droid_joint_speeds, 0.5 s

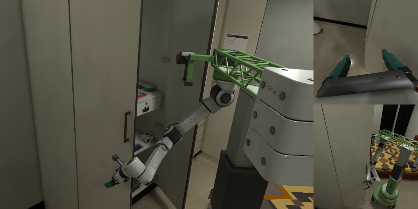R joints -93 46 -76 64 2 -97 -91, 117 587 949, 48 52 -70, 85 -46 25, 94. Torso joints 594. Camera -901 458 1772, 93 -7 -35, -4 -100 8

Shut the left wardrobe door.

[0.43, -0.23, -0.11, 0.49, -0.21, -0.17, -0.14, 0.00, 0.000]
